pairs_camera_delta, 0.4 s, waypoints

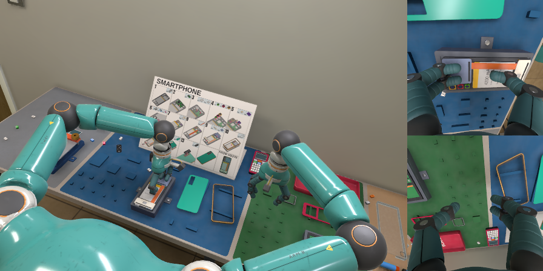R 197 195 961, -10 74 66, -89 -36 27, 56, tips 0 -37 145, 12 36 147, -12 36 147. L -156 178 1074, -13 81 57, -34 50 -80, 46, tips 0 33 130, 12 -30 129, -12 -30 129. Base. Camera 881, 9 -76 -65

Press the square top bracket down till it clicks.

R: position x=+0 y=+0 z=+1 rotation rx=-0.1 ry=+0.0 rz=+0.0 grip=+1 thumb thumb_x=+0 thumb_y=+0 thumb_z=+0 index index_x=+0 index_y=+0 index_z=+0 middle middle_x=+0 middle_y=+0 middle_z=+0 | L: position x=-3 y=+13 z=+9 rotation rx=-0.7 ry=-0.3 rz=+0.5 grip=+3 thumb thumb_x=+0 thumb_y=+0 thumb_z=+0 index index_x=+0 index_y=-3 index_z=+4 middle middle_x=+0 middle_y=-4 middle_z=+4 | base forward=+0 left=+0 turn_left=+0.0
